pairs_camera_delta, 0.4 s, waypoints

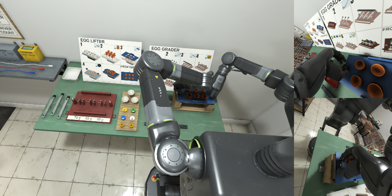R 408 -24 917, -6 57 82, -49 70 -52, 31, tips 15 24 125, 24 69 126, 6 69 126, -10 40 66, -21 39 59. L 208 -42 917, -4 57 82, 66 63 -41, 30, tips 15 -24 124, 24 -69 125, 6 -70 125, -10 -40 66, -22 -39 59. Base. Camera 842, 4 -58 -81

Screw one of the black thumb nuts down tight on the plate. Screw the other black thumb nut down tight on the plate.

R: position x=+0 y=+3 z=+6 rotation rx=+2.1 ry=-23.1 rz=-34.2 thumb thumb_x=+0 thumb_y=+0 thumb_z=+0 ring ring_x=+0 ring_y=+0 ring_z=-1 little little_x=+0 little_y=+0 little_z=+0 | L: position x=+0 y=+6 z=+6 rotation rx=+1.0 ry=-24.2 rz=-33.8 grip=-1 thumb thumb_x=+0 thumb_y=+0 thumb_z=+0 index index_x=+0 index_y=+0 index_z=+0 middle middle_x=+0 middle_y=+0 middle_z=+0 ring ring_x=+0 ring_y=+0 ring_z=+0 little little_x=+0 little_y=+0 little_z=+0 | base forward=+0 left=+0 turn_left=+0.0
